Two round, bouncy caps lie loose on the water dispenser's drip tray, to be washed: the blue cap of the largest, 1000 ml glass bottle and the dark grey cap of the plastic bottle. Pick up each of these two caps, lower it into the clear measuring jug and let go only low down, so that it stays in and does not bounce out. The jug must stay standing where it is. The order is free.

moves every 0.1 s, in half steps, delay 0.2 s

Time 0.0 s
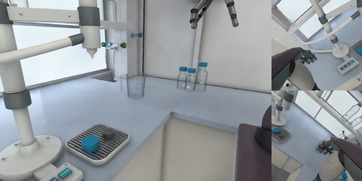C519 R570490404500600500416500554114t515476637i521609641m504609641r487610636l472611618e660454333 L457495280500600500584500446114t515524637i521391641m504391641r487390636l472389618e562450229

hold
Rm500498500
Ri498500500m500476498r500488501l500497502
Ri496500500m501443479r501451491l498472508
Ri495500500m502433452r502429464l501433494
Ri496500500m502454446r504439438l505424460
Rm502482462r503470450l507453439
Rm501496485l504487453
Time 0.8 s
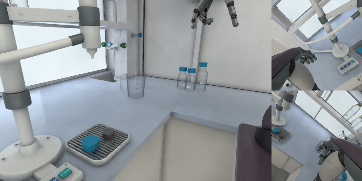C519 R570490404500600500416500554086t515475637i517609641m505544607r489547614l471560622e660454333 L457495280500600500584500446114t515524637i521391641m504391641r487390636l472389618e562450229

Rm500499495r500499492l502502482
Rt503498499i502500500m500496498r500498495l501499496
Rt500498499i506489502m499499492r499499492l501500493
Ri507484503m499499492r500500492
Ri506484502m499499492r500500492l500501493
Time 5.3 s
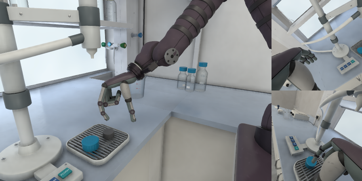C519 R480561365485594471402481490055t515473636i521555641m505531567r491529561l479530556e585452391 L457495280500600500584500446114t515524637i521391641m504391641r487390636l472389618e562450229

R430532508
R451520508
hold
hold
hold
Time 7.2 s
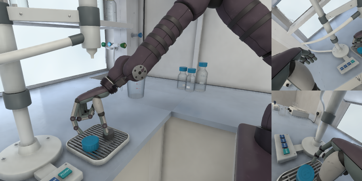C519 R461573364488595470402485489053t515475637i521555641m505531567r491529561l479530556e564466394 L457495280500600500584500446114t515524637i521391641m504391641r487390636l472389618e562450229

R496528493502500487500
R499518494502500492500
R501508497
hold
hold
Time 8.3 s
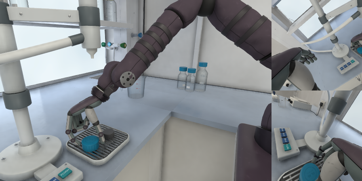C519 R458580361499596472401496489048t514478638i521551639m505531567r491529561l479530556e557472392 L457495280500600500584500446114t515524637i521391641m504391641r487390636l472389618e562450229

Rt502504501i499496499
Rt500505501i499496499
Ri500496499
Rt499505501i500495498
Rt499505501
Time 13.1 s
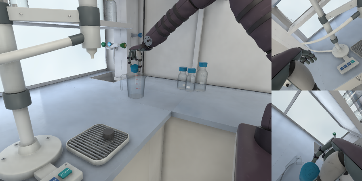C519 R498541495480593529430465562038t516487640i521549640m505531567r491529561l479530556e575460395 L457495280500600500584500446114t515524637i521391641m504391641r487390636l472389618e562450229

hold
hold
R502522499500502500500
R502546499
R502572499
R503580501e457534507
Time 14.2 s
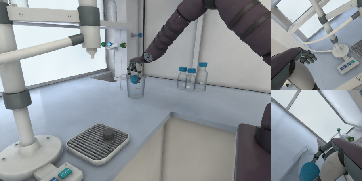C519 R498560495480593530431465563038t516487640i521549640m505531567r491529561l479530556e566466396 L457495280500600500584500446114t515524637i521391641m504391641r487390636l472389618e562450229

R502542499
R503532501
R502524499
R502514499
hold
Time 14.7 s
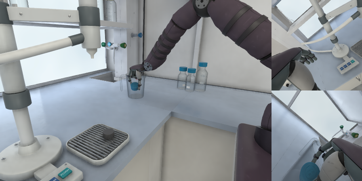C519 R498570495480593530431465563038t516487640i521549640m505531567r491529561l479530556e561472398 L457495280500600500584500446114t515524637i521391641m504391641r487390636l472389618e562450229

hold
hold
Rt502501501i500502500
Rt503501501
Rt503501501i500503500
hold
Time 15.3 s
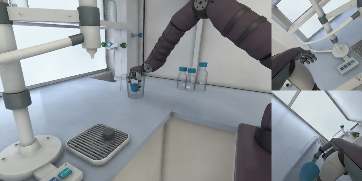C519 R498571495480593530431465563039t516487640i521550640m505531567r491529561l479530556e560473398 L457495280500600500584500446114t515524637i521391641m504391641r487390636l472389618e562450229

Rt500501501i500500499
Rt498502501i500497499
Rt497501500
Rt496496499i500497500
Rt496493498
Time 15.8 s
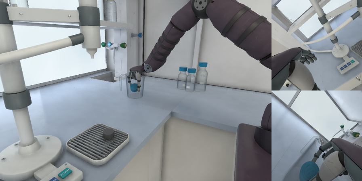C519 R498571495480593530431465563040t519487641i521553639m505531567r491529561l479530556e560473398 L457495280500600500584500446114t515524637i521391641m504391641r487390636l472389618e562450229

Rt498494498
Rt500492497
Rt502496498
Rt501499500i499501501
Rt501503501i500501501
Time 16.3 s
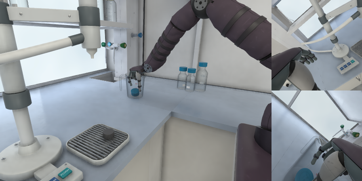C519 R498571495480593530431465563046t514479639i521550640m505531567r491529561l479530556e560473398 L457495280500600500584500446114t515524637i521391641m504391641r487390636l472389618e562450229

Rt501506502
R502488499t500501500
R502470499
R502440499t499498500
R502408499
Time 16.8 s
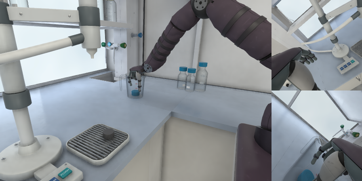C519 R498571495480593530431465563044t516482639i521551640m505531567r491529561l479530556e560473398 L457495280500600500584500446114t515524637i521391641m504391641r487390636l472389618e562450229

R503382501
R503366501t500499500
R499366487498498501500
R494374466497494499500
R486406434496488500500t500499500
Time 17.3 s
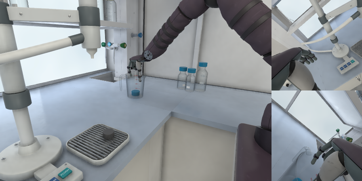C519 R498553495480593530431465563047t515479639i521551640m505531567r491529561l479530556e568464395 L457495280500600500584500446114t515524637i521391641m504391641r487390636l472389618e562450229

R477448404496484500500
R471488379493480500500
R470512369493478500500
R471522368493476500500
R474530368493476500500
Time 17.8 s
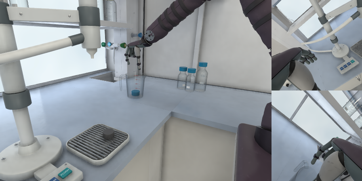C519 R494536481477594526426466558048t515478638i521551640m505531567r491529561l479530556e579454388 L457495280500600500584500446114t515524637i521391641m504391641r487390636l472389618e562450229

R474532368493478500500
R475536370493478500500
R477538369495478499500
R478540371493478500500
R478542371493478500500
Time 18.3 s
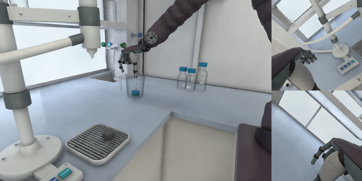C519 R488542453474595517417469546048t515478638i521551640m505531567r491529561l479530556e582449380 L457495280500600500584500446114t515524637i521391641m504391641r487390636l472389618e562450229

R478542371493478500500
R481544371493478497500e484498465
R481544371493478497500
R481544371492478495500
R481544371492478495500
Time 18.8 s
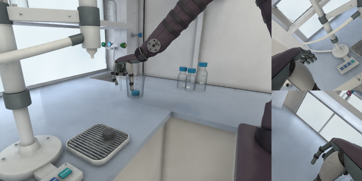C519 R483551426472596509411471534048t515478638i521551640m505531567r491529561l479530556e581448374 L457495280500600500584500446114t515524637i521391641m504391641r487390636l472389618e562450229

R483546372491478494500
R485546371491478494500
R486546377493480492500
R486542389493482492500
R490536406494484494500
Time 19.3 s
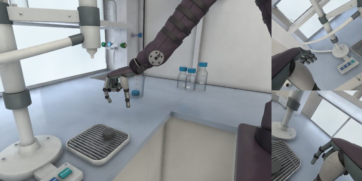C519 R479561398476597500405476521048t515478638i521551640m505531567r491529561l479530556e576449367 L457495280500600500584500446114t515524637i521391641m504391641r487390636l472389618e562450229

R492526425495488496500
R496518447496490498500
hold
hold
hold
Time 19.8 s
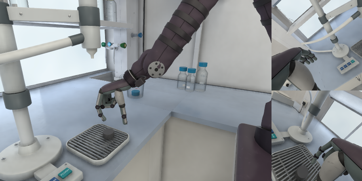C519 R476569378480598494402481511048t515478638i521551640m505531567r491529561l479530556e570451362 L457495280500600500584500446114t515524637i521391641m504391641r487390636l472389618e562450229

hold
hold
hold
R504498502
hold
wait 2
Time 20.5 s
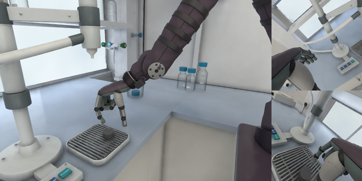C519 R476569377480598493402481510048t515478638i521551640m505531567r491529561l479530556e570451362 L457495280500600500584500446114t515524637i521391641m504391641r487390636l472389618e562450229

R491510501500500496500
R479522501500500493500
R472538500498500485500
R474546499498500480500
R484546500498500478500
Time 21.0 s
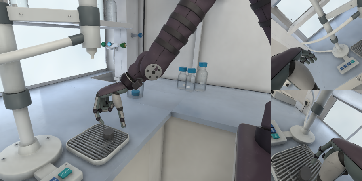C519 R474571377483598493402484510048t515478638i521551640m505531567r491529561l479530556e568452362 L457495280500600500584500446114t515524637i521391641m504391641r487390636l472389618e562450229

R490538499498500480500
R497526499499500487500
R500516500499500491500
R502508499
hold
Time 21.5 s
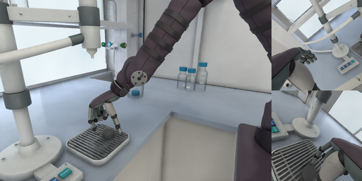C519 R472580377497600492401498510048t515478638i521551640m505531567r491529561l479530556e560458365 L457495280500600500584500446114t515524637i521391641m504391641r487390636l472389618e562450229

hold
hold
Rt499503501i499495498
Rt497503501
Ri499495498
Ri500497499
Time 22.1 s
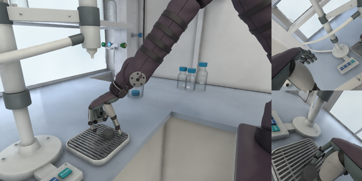C519 R472581377498600492400499510046t515479639i521549640m505531567r491529561l479530556e559459365 L457495280500600500584500446114t515524637i521391641m504391641r487390636l472389618e562450229

Rt500499499
Ri500499499
hold
Rt500503500
Rt500505501i500500499
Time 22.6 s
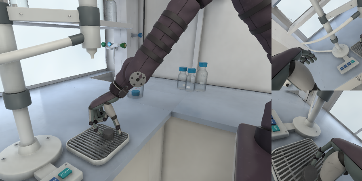C519 R472581377498600492400499510043t513480638i520544638m505531567r491529561l479530556e559459365 L457495280500600500584500446114t515524637i521391641m504391641r487390636l472389618e562450229

Rt500505501
Rt501505501
Rt501505501
Rt501505500
Rt501505500
Rt500505500
Rt500505500
Rt500505500
Rt501506500i500499500
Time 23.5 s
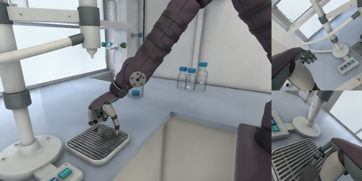C519 R472581377498600492400499510031t514492640i520544637m505531567r491529561l479530556e559459365 L457495280500600500584500446114t515524637i521391641m504391641r487390636l472389618e562450229

Ri500497500
R505490501499500503500t502505500i500497500
R511474503502500511500t502505500
R520450506504502521500t502506500i499495498
R533422515504502533500t502506500
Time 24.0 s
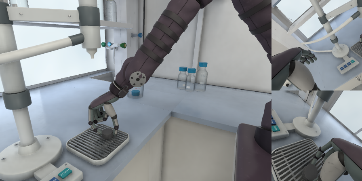C519 R472580377498600492400499510027t515497640i521547638m505531567r491529561l479530556e560459365 L457495280500600500584500446114t515524637i521391641m504391641r487390636l472389618e562450229

R538410540505508535500
R538418575508514528500
R534436606509522518500
R530450622508526509500e533484513
R528456631506526506500e525490515
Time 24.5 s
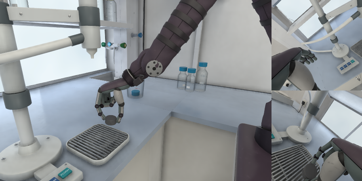C519 R476566383478598495403479513026t517499640i521548639m505531567r491529561l479530556e572451363 L457495280500600500584500446114t515524637i521391641m504391641r487390636l472389618e562450229

R529456632508526505500e519492516
R529456632508526505500e517496516
R529456632507528503500
R526458632507528503500
R526458632507528500500
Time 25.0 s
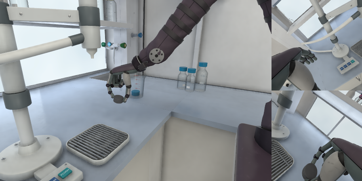C519 R481557410473596505408473529026t517499640i521548639m505531567r491529561l479530556e578448367 L457495280500600500584500446114t515524637i521391641m504391641r487390636l472389618e562450229

R526458632507526500500
R529460632507526500500
R527460633507526500500
R527462633507526500500
R527466633507526500500
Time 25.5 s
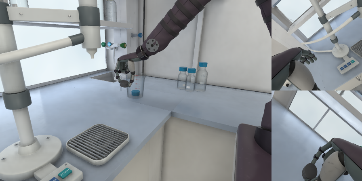C519 R486548438474596514416470545026t517499640i521548639m505531567r491529561l479530556e578449371 L457495280500600500584500446114t515524637i521391641m504391641r487390636l472389618e562450229

R530472634507528500500
R531478636507528500500
R532486635507528500500
R531492628507526500500
R530498620507526500500
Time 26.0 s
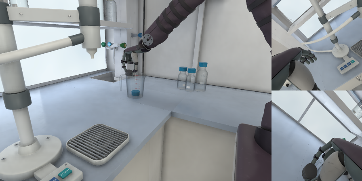C519 R492542467478595523426468559026t517499640i521548639m505531567r491529561l479530556e574452377 L457495280500600500584500446114t515524637i521391641m504391641r487390636l472389618e562450229

R525502604506522499500
R522502583506518499500
R517502560504512500500
R511500533
hold
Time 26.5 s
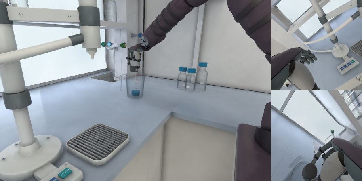C519 R498541491483594530437466570025t517499640i521548639m505531567r491529561l479530556e566460385 L457495280500600500584500446114t515524637i521391641m504391641r487390636l472389618e562450229

hold
hold
hold
hold
hold
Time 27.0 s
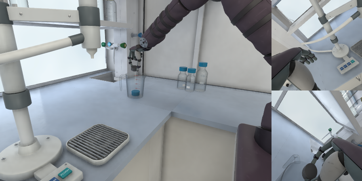C519 R499542496484593532439465571025t517499640i521548639m505531567r491529561l479530556e564462387 L457495280500600500584500446114t515524637i521391641m504391641r487390636l472389618e562450229

R501498497
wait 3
R500524500500502500500
R498548501
R498574501
R498582501
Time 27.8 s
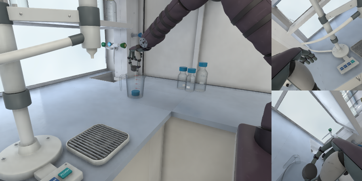C519 R498542496484593532439465571025t517499640i521548639m505531567r491529561l479530556e564463386 L457495280500600500584500446114t515524637i521391641m504391641r487390636l472389618e562450229

R502582499
R503578501
R503570501
R503562501
R502552499
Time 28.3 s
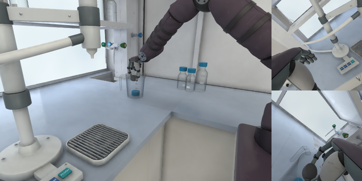C519 R498558496484593532440465572026t517499640i521548639m505531567r491529561l479530556e557470388 L457495280500600500584500446114t515524637i521391641m504391641r487390636l472389618e562450229

R502542499
R502532499
R502524499
R502514499
hold
